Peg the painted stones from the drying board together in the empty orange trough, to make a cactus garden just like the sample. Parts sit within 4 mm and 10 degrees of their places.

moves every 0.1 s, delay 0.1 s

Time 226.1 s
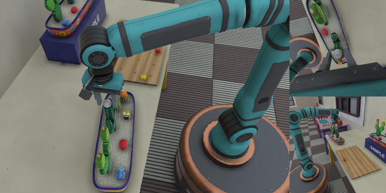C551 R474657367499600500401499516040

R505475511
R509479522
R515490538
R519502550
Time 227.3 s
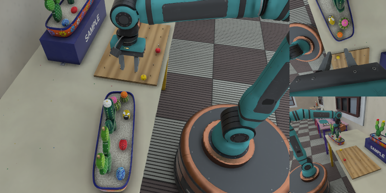C551 R492660414499600498401500517040

R524517561502501500500
R523517561
R523517560
R523517560
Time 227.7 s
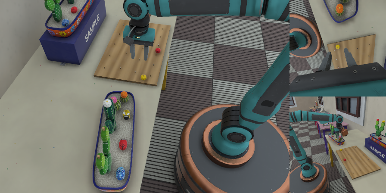C551 R500665433499600499402499518040

R524517560
R524518560501501499500
R523519559
R522522559
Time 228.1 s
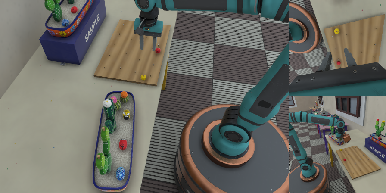C551 R509673458499600499402500519040

R522526557
R521530554
R519536546
R515539537
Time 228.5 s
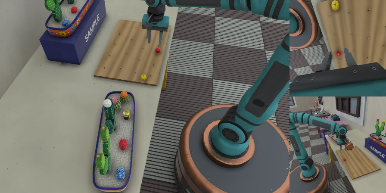C551 R517683478500600499402500519040

R510536524
R505528513
R502518504
R501510500
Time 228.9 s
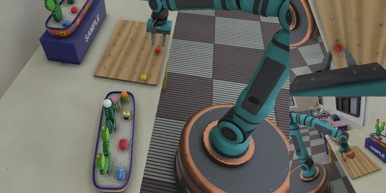C551 R520695486500600499402500519040

hold
hold
hold
hold
hold
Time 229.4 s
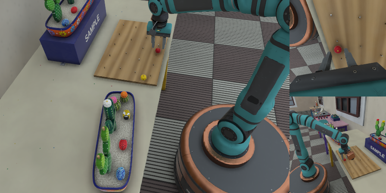C551 R520697486500600500402500519040

hold
R500499498
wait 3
R501506499
R500514499500501501500
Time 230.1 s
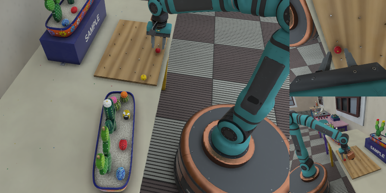C551 R520697486500600500402500519040

R500516499
R500512499
R501506499
hold
